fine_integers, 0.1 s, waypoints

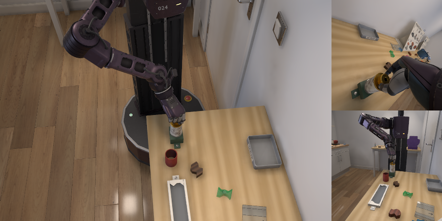R 471 -104 124, -1 0 -100, 93 36 -1, 12, tips 13 22 104, 13 57 105, 5 36 54, -8 33 49, -17 34 44. Base. Camera 1114 -356 1146, -55 18 -81, 33 94 -1
47140,-10378,12419,-17701,-25866,160,1167,1283,2237,10403,1304,5692,10503,502,3635,5406,-774,3342,4896,-1744,3350,4406,0,0,0

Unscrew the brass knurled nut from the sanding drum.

47171,-10347,12473,-11964,-29048,3,0,1383,3537,10003,1504,4292,10103,500,3632,5357,-782,3346,4854,-1744,3450,4406,0,4,-3
